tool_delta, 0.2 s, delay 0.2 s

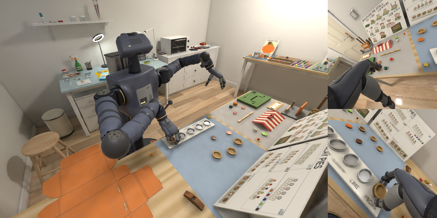R 30 585 539, 0 100 0, 73 0 -68, 43, tips 16 17 125, 24 75 125, 6 75 126, -10 41 60, -22 40 54. L 362 451 929, 0 100 0, -88 0 47, 96, tips 15 12 123, 21 -106 124, 4 -106 125, -13 -107 122, -28 -104 102. Base. Camera 621, -2 57 82, 100 3 0

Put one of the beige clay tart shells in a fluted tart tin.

R500500496500500500510t500495500i500506500m500506500r500500500l500500500 L500500500 B500500500
